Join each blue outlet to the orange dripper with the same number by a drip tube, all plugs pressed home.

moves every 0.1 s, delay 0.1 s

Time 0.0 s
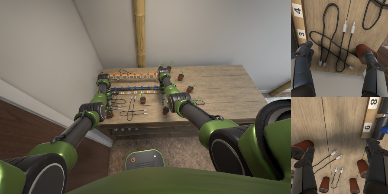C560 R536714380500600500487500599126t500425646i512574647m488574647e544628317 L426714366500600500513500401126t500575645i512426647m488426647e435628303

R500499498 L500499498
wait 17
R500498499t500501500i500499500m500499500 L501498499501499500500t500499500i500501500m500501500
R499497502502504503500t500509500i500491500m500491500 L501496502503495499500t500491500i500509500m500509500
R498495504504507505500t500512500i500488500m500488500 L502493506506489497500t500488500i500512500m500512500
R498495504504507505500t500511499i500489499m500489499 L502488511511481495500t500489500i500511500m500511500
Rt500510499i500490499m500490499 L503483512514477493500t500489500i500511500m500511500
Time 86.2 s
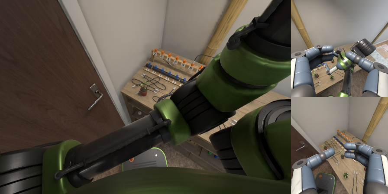C559 R590535309467547582593500537020t500481630i512519630m488518630e637593273 L585489287582535545549497413027t500523629i512478631m488478630e527555278

B526495571
B526495574
B525495573
B524495569
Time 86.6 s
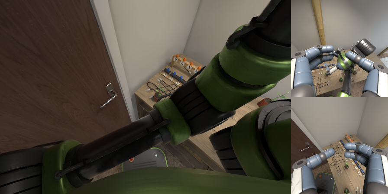C560 R590535308467547582593500537020t500481630i512519630m488518630e638593271 L585489287582535544549497413027t500523629i512478631m488478630e528555276

B522495563
B519496554
B515497542
B510497528
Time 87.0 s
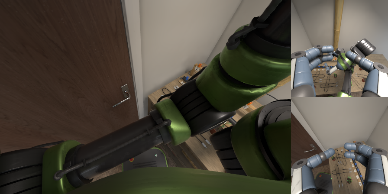C560 R590535308467547582593500537020t500481630i512519630m488518630e638593271 L585489287582535544548497413027t500523629i512478631m488478630e528555276

B504498513
hold
B500500501
B501500503
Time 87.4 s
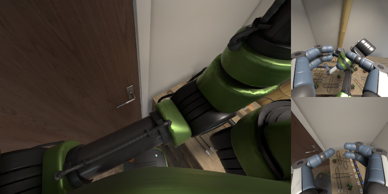C560 R590535308467547582593500537020t500481630i512519630m488518630e638593270 L585489286582535544548497413027t500523629i512478631m488478630e528555275

B502500505
B503500506
B503499508
B503499509
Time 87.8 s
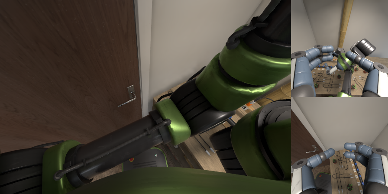C559 R590535309467547582593500537020t500481630i512519630m488518630e638593272 L585488287582535545549497413027t500523629i512478631m488478630e528555277

B504499511
B504499512
B504498513
B505498514
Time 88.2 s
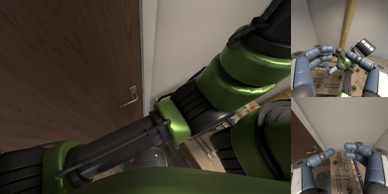C559 R590535308467547582593500537020t500481630i512519630m488518630e638593272 L585489287582535544549497413027t500523629i512478631m488478630e528555277

B506499515
B506499515
B505499516
B506498517
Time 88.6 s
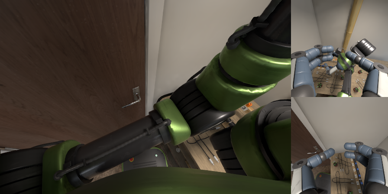C559 R590535309467547582593500537020t500481630i512519630m488518630e638593272 L585489287582535544549497413027t500523629i512478631m488478630e528555276

B506498518
B506498518
B506499518
B506499518
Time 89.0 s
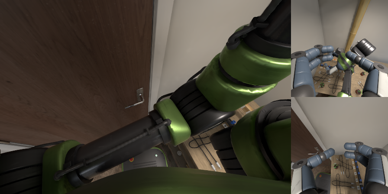C559 R590535309467547582593500537020t500481630i512519630m488518630e638593272 L585489287582535544549497413027t500523629i512478631m488478630e528555276

B506498517
B506498517
B506499517
B506499517
